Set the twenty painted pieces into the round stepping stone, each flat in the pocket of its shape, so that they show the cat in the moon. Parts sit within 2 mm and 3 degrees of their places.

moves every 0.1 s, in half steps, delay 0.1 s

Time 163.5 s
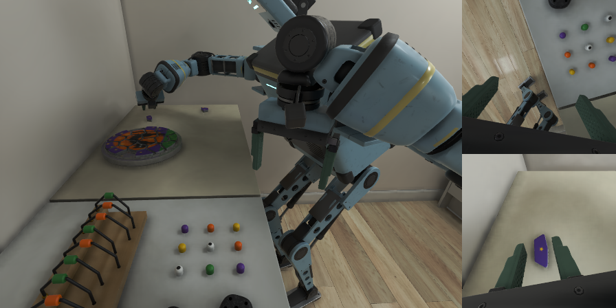C528 R403591533470573561590501544037e467546560 L525561342500600500413500549110e588541315

R499482508437500469500e525480534
R499496506435500469500e522494528
R497512508439500471500
R497520508448500476500
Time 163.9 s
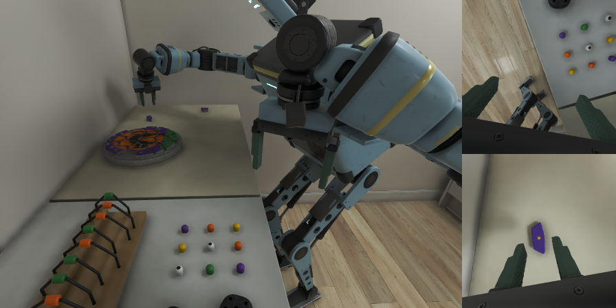C528 R403589535491598519590500544037e472544567 L525560342499600500413500549110e588541315

R498518502462500483500
R500512502477500490500
R500506500490500495500
hold
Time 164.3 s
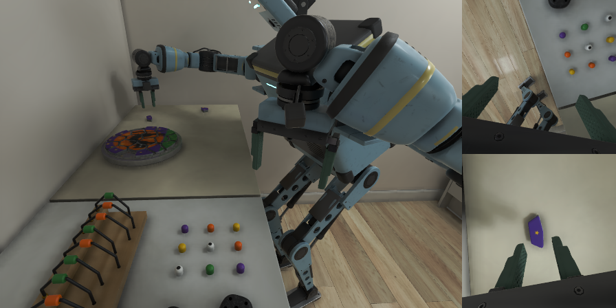C528 R402592535500600499590500544037e472545567 L525560342500600500413500549110e588541315

R500500500
hold
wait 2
R498516500500508500500
R496528498500514500500
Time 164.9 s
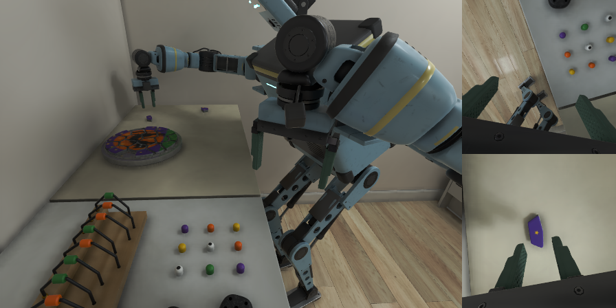C528 R402593535500600499591500542037e472546567 L525560342500600500413500549110e588541315

R494524497502514500500
R494514497502512500500
hold
R500502500498502500500
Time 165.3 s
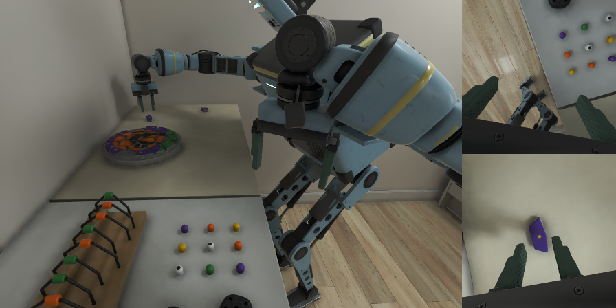C528 R401597535500600500594500534037e471547566 L525560342500600500413500549110e588541315

hold
R500500500500500500500
R500502500
R500514500
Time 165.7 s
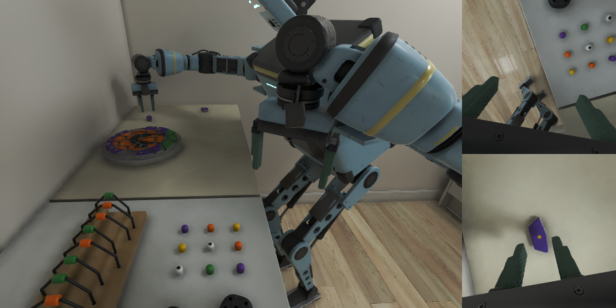C528 R401597535500600500594500534037e472547566 L525560342500600500413500549110e588541315

R500528500
R500532500
R500530500
R500522500
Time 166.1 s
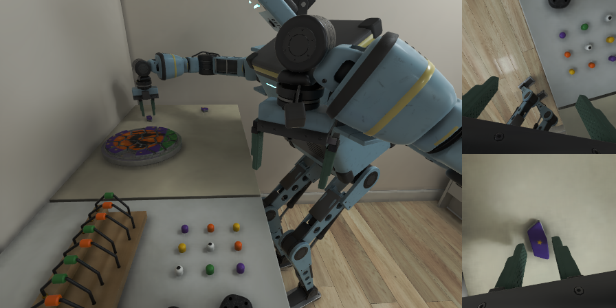C528 R401604535500600500594500534037e472549566 L525560342500600500413500549110e588541315

R500514500
hold
hold
R500500500500500500480
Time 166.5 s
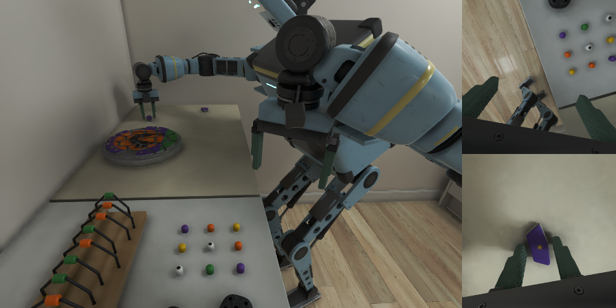C528 R401606535500600500594500534037e472550566 L525560342500600500413500549110e588541315

hold
hold
hold
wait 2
R500482500500500500490e498486500
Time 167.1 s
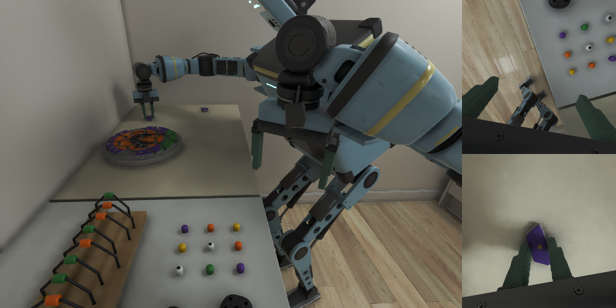C528 R401606535500600500594500534024e472550566 L525560342500600500413500549110e588541315

R500466498500498500500
R501454486500486500500
R501452468500468500500
R501458438500438500500
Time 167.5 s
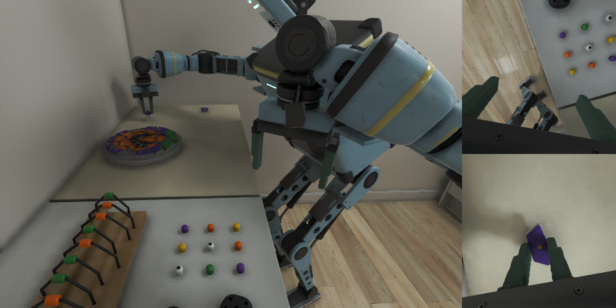C528 R401597531500600500589500545024e471546565 L525560342500600500413500549110e588541315

R503470413500412500500
R502484402500400500500
R502494402500398500500e468496451
R504502401500400498500e472494450
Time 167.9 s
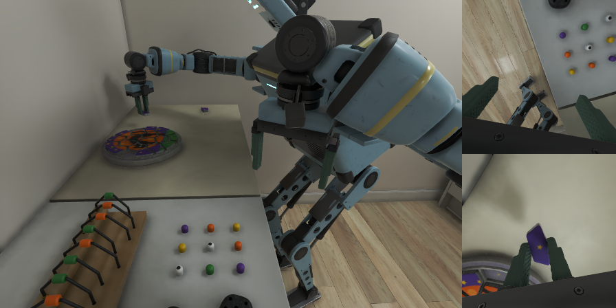C528 R402592511500600500537500593024e465545556 L525560342500600500413500549110e588541315

R504506401500400498500e471498444
R503510411500408500500e473502446
R501510422498420500500
R501512446498442500500
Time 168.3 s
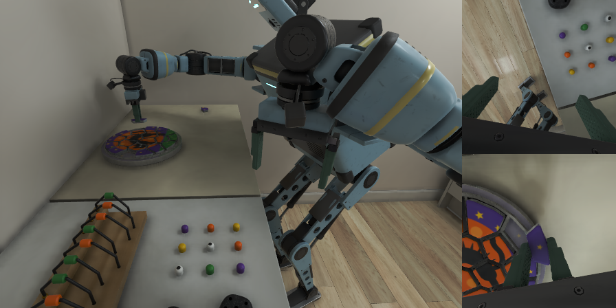C528 R403594491500600500469500595024e459545544 L525561342500600500413500549110e588541315

R501508466500464500500
R501504486500484500500
hold
hold
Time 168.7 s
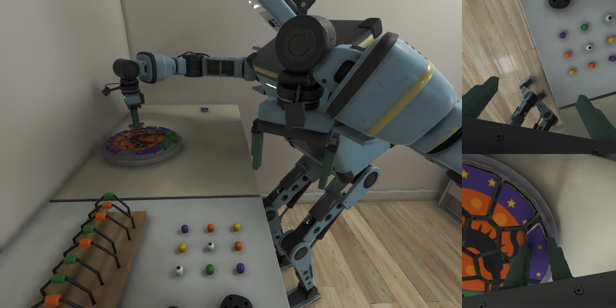C528 R403595487500600500453500588024e458546541 L525560342500600500413500549110e588541315

R500500500500500500500
hold
R496504500
R494510501
R496514498500498500500
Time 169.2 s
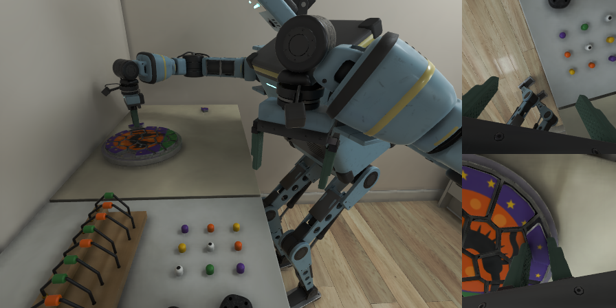C528 R403596487500600500453500588024e458547541 L525560342500600500413500549110e588541315

R500514498
R500510500
R500508502500500500510
R500504500500500500507
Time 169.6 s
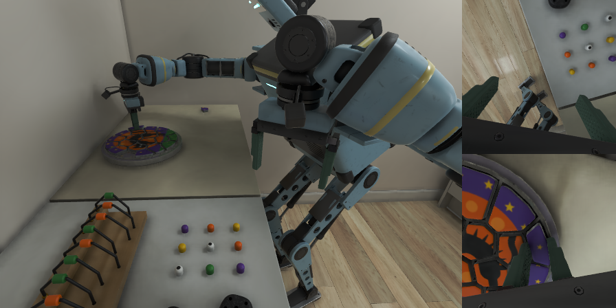C528 R403599487500600500452500588032e458548540 L525560342500600500413500549110e588541315

hold
hold
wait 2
R500486500
R502472504500502500530
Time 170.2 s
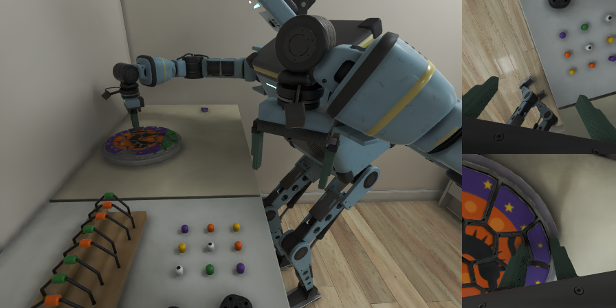C528 R403599487500600500452500588031e458547540 L525560342500600500413500549110e588541315

R511472515500504500500
R525480532500506500500
R545486560500514500500e532490574
R566490587500520500500
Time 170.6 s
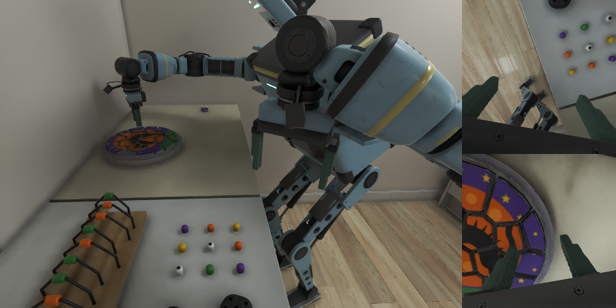C528 R407593492500600500456500590061e461545550 L525561342500600500413500549110e588541315

R577494600500522500500
R579498602500522498500
R577500600500522498500
R577500600500522498500
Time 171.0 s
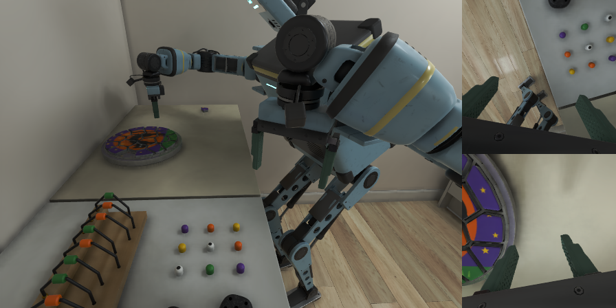C528 R423592514500600500472500596061e477545572 L525560342500600500413500549110e588541315

R579502600500522498500
R579500600500522498500
R577500600500522500500
R577502600500522500500
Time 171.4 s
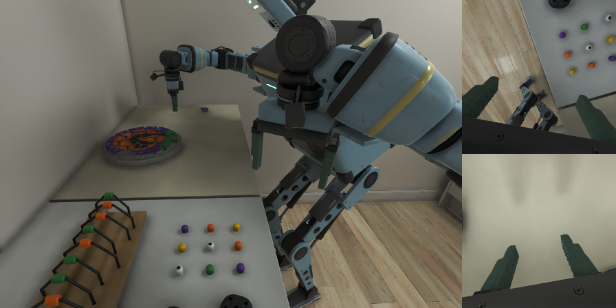C528 R439592536500600500488500599061e500544589 L525560342500600500413500549110e588541315

R576504598500522498500e616494544
R575510598500522498500e615502532
R568516591500520498500
R561520579500518500500
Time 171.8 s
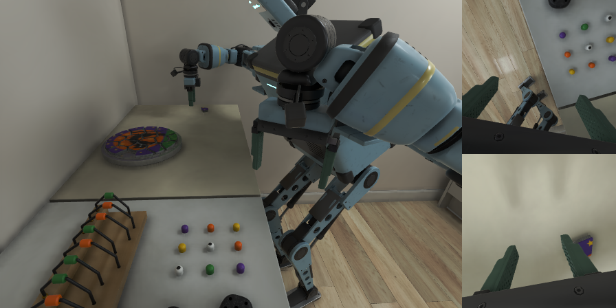C528 R455594558500600499505501600061e525543597 L525560342499600500413500549110e588541315

R545518554500512500500
R527512534502506500500
R509506515
R502502504500502498500
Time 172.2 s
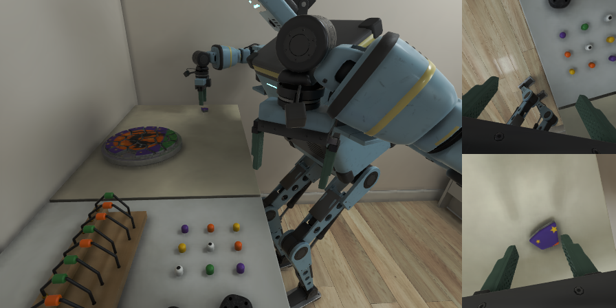C528 R464597569500600500513500599061e535542598 L525560342500600500413500549110e588541315

hold
hold
R502514500
R504530502500502500500
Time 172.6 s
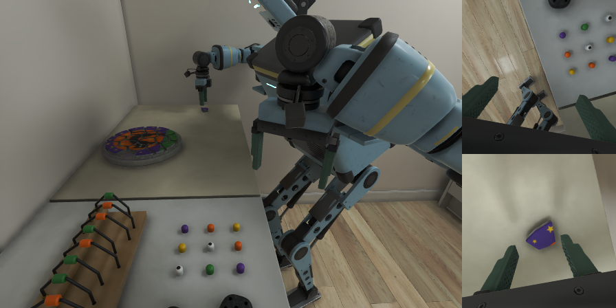C528 R464598569500600500513500599061e535541598 L525560342500600500413500549110e588541315

R504534502
R502530500e500504500
R502522500e500506500
R500512500
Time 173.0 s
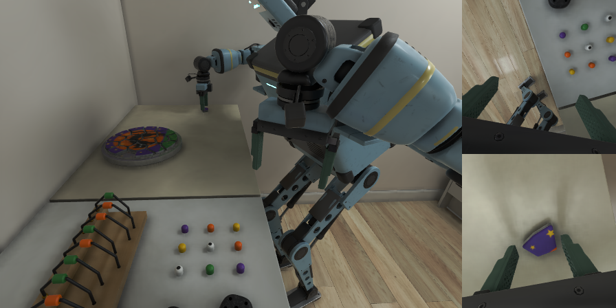C528 R465605569501600500514500599061e536542598 L525561342500600500413500549110e588541315

hold
R500502500
R500502500500500500480
hold
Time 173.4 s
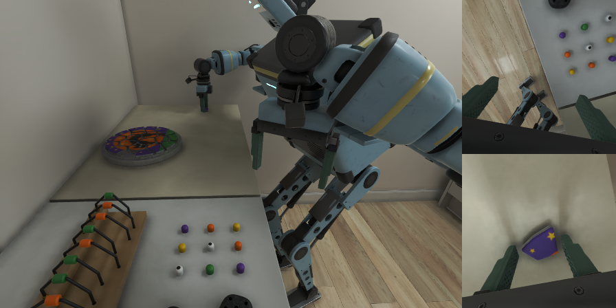C528 R465606569500600500514500599061e535542598 L525560342500600500413500549110e588541315

hold
hold
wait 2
R500482500500500500490
R498464496
